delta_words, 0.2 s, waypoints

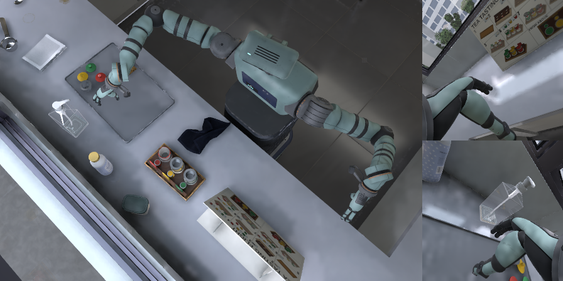R -425 1383 675, 0 100 0, -96 0 -29, 67, tips 13 0 104, 18 79 106, 4 79 105. L 548 1334 211, -1 100 0, 40 0 92, 81, tips 13 10 103, 18 -89 104, 3 -89 105. Base. Camera 1479, 2 94 34, 100 -2 0

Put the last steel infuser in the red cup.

R left 39 down 2 away 36 tipaway 0 close 1t500500500i500500500m500500500 B500500500
